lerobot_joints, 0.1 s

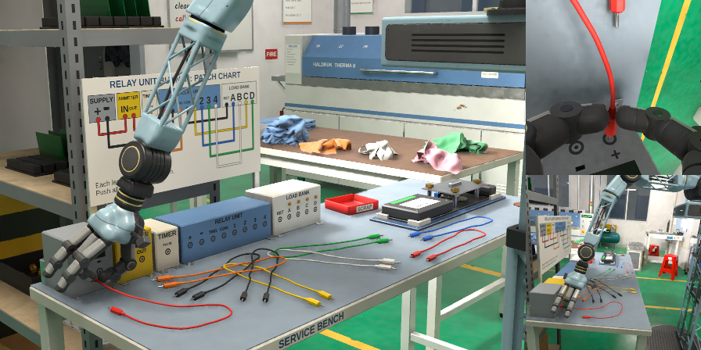R joints -27 84 13 73 16 2 -85, 707 527 47, 21 37 -91, -14 93 34, 5, tips 0 -16 158, 30 94 176, 0 12 160, -30 94 177. Torso joints 848. Base. Camera -629 1091 571, 78 -59 -21, -61 -79 -1
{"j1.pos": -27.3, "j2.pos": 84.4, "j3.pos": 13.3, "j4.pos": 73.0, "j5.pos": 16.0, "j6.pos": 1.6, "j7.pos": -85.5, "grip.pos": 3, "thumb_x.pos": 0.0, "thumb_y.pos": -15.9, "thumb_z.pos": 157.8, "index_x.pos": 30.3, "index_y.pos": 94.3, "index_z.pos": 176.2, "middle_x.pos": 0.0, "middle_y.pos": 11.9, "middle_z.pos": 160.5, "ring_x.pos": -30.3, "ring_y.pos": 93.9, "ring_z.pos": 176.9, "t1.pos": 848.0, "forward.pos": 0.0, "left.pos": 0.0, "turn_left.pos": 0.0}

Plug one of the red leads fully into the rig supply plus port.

{"j1.pos": -27.1, "j2.pos": 84.7, "j3.pos": 13.4, "j4.pos": 72.5, "j5.pos": 15.7, "j6.pos": 0.7, "j7.pos": -85.7, "grip.pos": 0, "thumb_x.pos": 0.0, "thumb_y.pos": -9.4, "thumb_z.pos": 153.8, "index_x.pos": 30.3, "index_y.pos": 94.1, "index_z.pos": 176.1, "middle_x.pos": 0.0, "middle_y.pos": 3.9, "middle_z.pos": 156.1, "ring_x.pos": -30.3, "ring_y.pos": 93.8, "ring_z.pos": 177.0, "t1.pos": 848.0, "forward.pos": 0.2, "left.pos": 0.0, "turn_left.pos": 0.0}
